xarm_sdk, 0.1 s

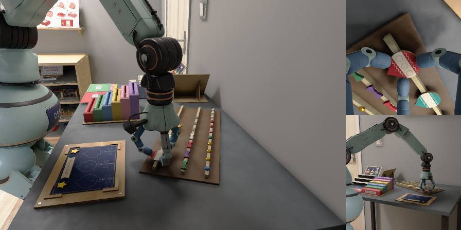R 411 -391 19, 0 0 -100, -13 99 0, 36, tips 0 -26 132, 24 13 132, -22 12 132. Base. Camera 349 -848 336, 18 90 -40, 98 -19 2
arm.set_servo_cartesian([410.8, -390.9, 18.8, -180.0, -0.3, -172.6])
arm.set_gripper_position(217)
arm.move_thumb(0.0, -26.5, 132.5)
arm.move_index(23.6, 13.4, 132.4)
arm.move_middle(-21.5, 12.1, 132.3)
base.move(0.0, 0.0, 0.0)

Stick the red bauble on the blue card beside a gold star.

arm.set_servo_cartesian([410.8, -390.9, 28.8, -179.9, -0.2, -172.6])
arm.set_gripper_position(128)
arm.move_thumb(0.0, -21.5, 130.5)
arm.move_index(16.6, 9.4, 129.4)
arm.move_middle(-15.5, 9.1, 129.3)
base.move(-0.2, -0.2, 0.0)
